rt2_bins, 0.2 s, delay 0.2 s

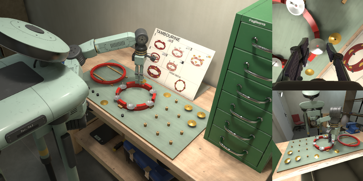R 729 71 94, 0 0 -100, 86 51 0, 43. Base. Camera -160 -754 929, 57 55 -62, 70 -71 1

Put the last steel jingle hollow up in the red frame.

0 128 128 124 128 128 128 170 128 128 128
